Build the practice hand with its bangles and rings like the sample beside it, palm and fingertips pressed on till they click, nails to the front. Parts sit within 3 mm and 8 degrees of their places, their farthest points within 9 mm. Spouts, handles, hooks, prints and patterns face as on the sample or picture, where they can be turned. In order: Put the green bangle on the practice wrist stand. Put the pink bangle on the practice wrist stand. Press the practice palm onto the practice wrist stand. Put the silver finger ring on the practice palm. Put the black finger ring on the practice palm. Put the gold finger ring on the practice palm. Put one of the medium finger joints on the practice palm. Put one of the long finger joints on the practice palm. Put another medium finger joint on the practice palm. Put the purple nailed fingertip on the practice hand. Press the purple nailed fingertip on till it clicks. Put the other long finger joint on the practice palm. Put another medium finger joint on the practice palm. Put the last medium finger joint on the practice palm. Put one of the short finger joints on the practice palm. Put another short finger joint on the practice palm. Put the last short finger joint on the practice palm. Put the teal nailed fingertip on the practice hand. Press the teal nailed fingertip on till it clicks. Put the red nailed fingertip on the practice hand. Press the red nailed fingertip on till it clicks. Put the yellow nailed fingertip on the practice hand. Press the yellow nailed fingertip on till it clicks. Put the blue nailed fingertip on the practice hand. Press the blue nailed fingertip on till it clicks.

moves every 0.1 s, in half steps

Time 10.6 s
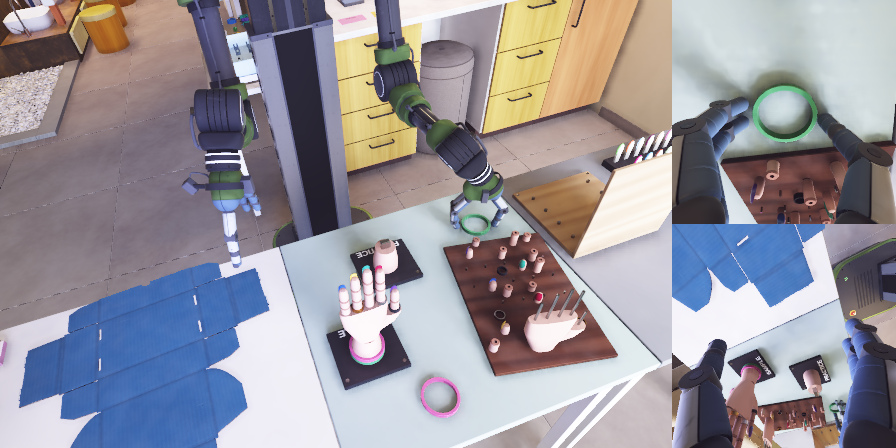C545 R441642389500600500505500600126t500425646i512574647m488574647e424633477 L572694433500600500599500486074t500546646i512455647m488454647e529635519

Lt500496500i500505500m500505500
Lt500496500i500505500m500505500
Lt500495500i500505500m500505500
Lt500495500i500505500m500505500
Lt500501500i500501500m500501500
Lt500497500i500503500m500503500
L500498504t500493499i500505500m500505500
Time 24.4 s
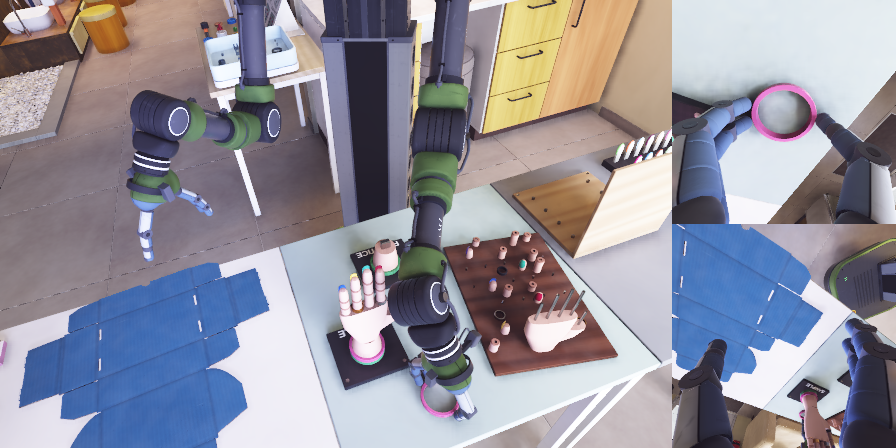C545 R406642393500600501557500582126t500425646i512574647m488574647e438633476 L529694325500600500558500419070t500544646i512457647m488457646e540616421

Lt500495500i500505500m500505500
Lt500499500i500501500m500505500
Lt500499500m500501500
Lt500495500i500503500m500503500
Lt500491499i500506500m500505500
L501496503t500490499i500508500m500507500
L501482503i500508499
L502464505t500491499i500509499m500509499
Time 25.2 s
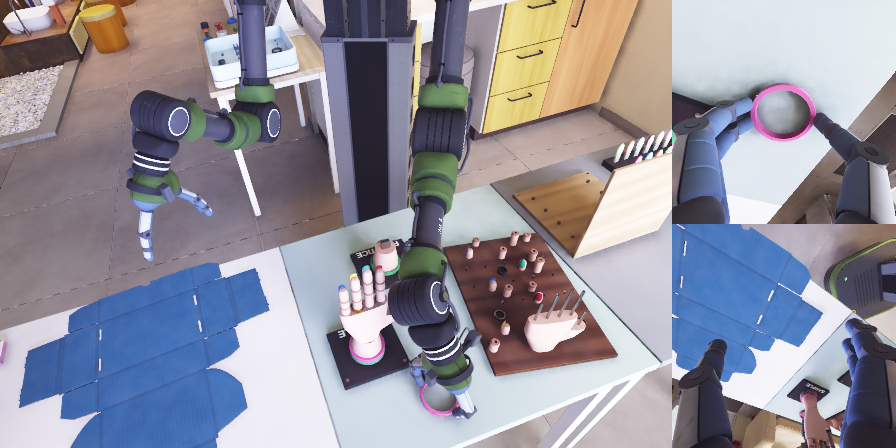C545 R406642393500600501557500582126t500425646i512574647m488574647e438633476 L529693325500600501558500419065t500541645i512458647m488459647e540617421

L505440519m500508499
L509424542
L513420574
L516422601
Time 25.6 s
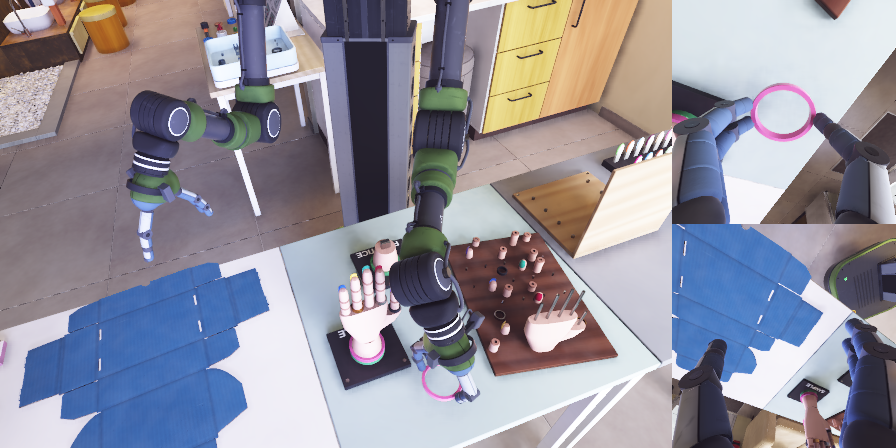C545 R406642393500600501557499582126t500425646i512574647m488574647e438633476 L530683330500600500558500419065t500541645i512459647m488459647e542622428

L516432622
L515442632500502500500
L508450636
L500456638
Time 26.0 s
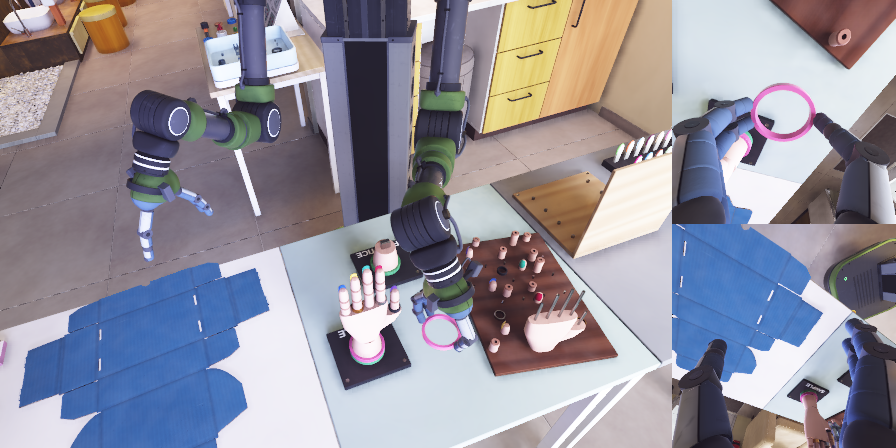C545 R406642393500600501557500582126t500425646i512574647m488574647e438633476 L533673350500600499558499418065t500541645i512459647m488459647e546632447

L488460640
L479466640
L465470639
L456474636
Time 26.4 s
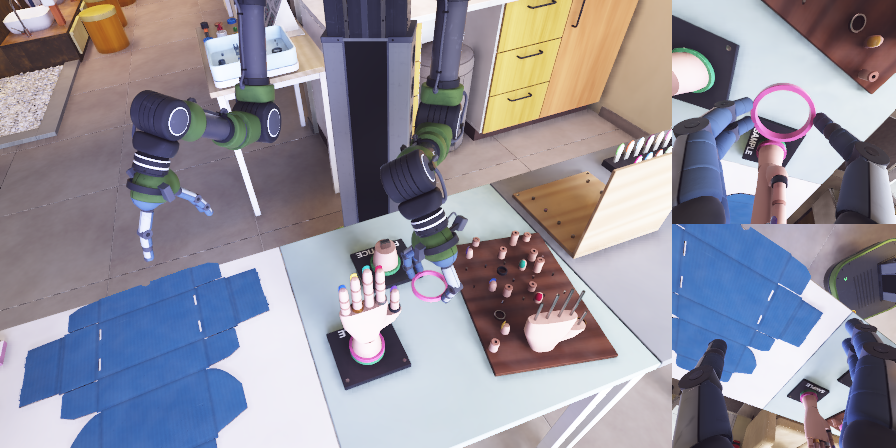C545 R406642393500600501557500582126t500425646i512574647m488574647e438633476 L529667372500600499557499418065t500541645i512459647m488459647e549637464

L444480632
L437486628
L430494619
L429502609502502501500
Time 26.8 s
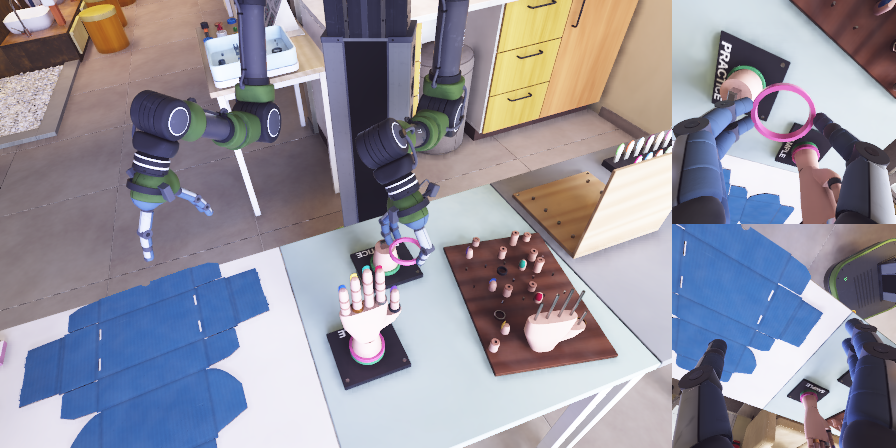C545 R406642393500600501557500582126t500425646i512574647m488574647e438633476 L521664390501600499557499418065t500541645i512459647m488459647e553638476

L442514587
L456528562
L475552536
L487572518
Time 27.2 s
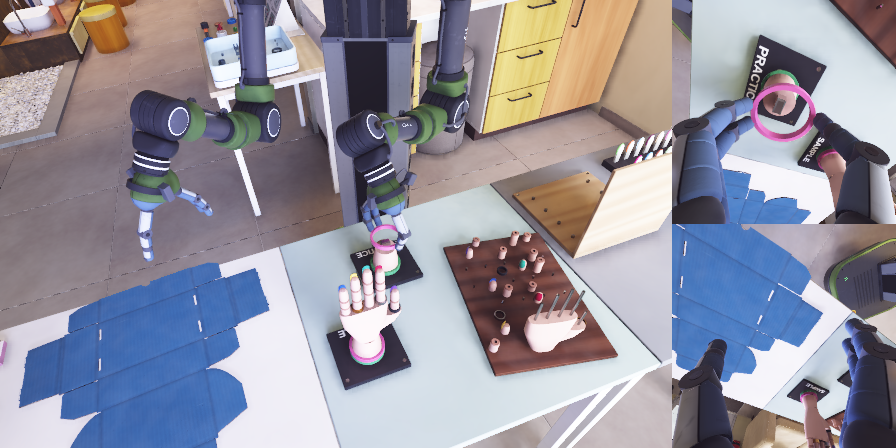C545 R406642393500600501557500582126t500425646i512574647m488574647e438633476 L511668404501600499557499418065t500541645i512459647m488459647e556638480

L496588507
L501592503
L501582503
L501566503
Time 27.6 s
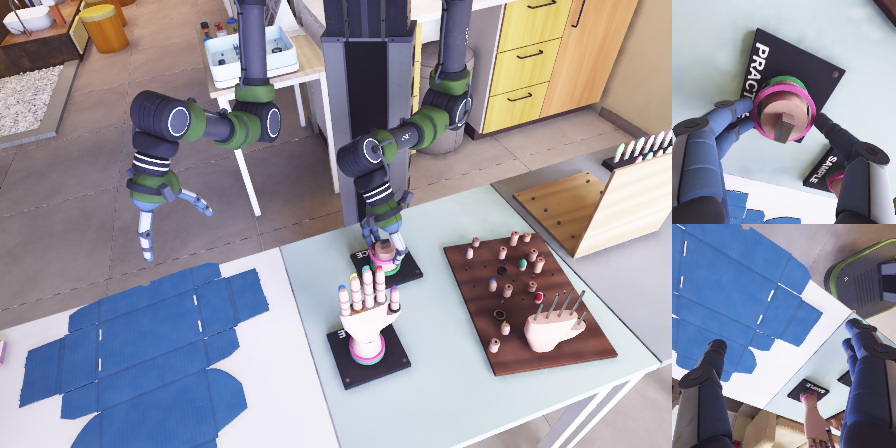C545 R406642393500600501557500582126t500425646i512574647m488574647e438633476 L511682404500600500557500418065t500541645i512459647m488459647e558638483

L501542503
L502522501
hold
hold
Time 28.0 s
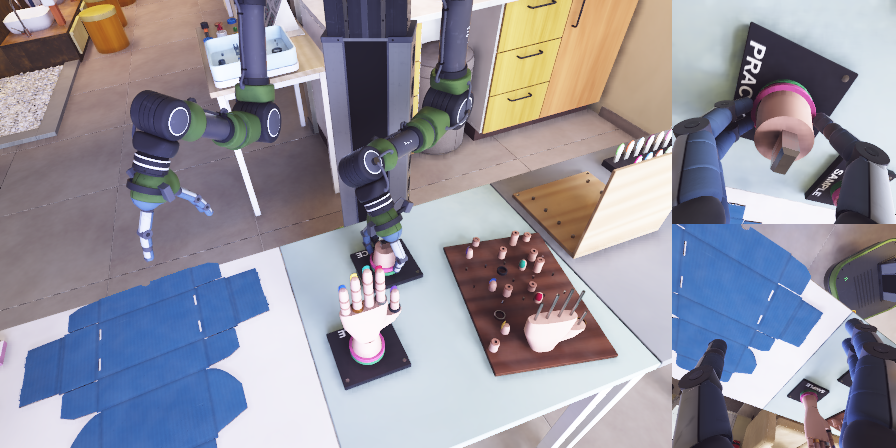C545 R406642393500600501557500582126t500425646i512574647m488574647e438633476 L511688404500600500557500418065t500541645i512459647m488460647e558638483

hold
hold
L503498504503500499500
L504498505
hold
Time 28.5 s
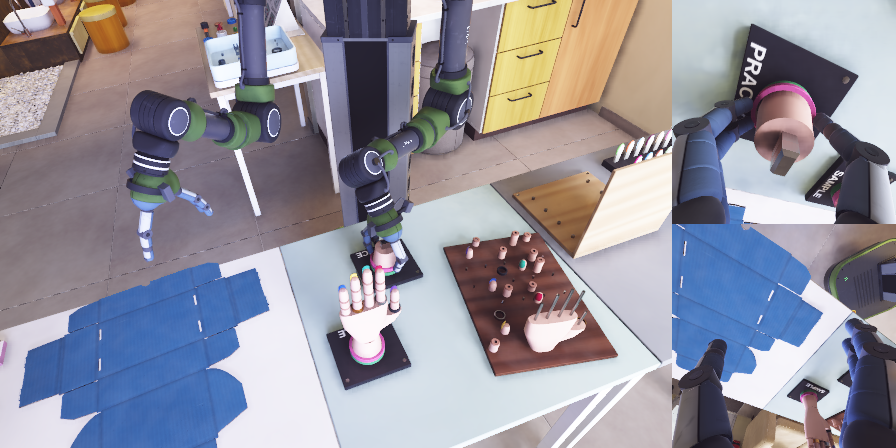C545 R406642393500600501557500582126t500425646i512574647m488574647e438633476 L511688405500600501557501418065t500541645i512459647m488460647e558638483

hold
L502500501
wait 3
Lt500493500i500506500m500506500
Lt500498500i500502500m500502500
L501480503t500501500i500499500m500499500
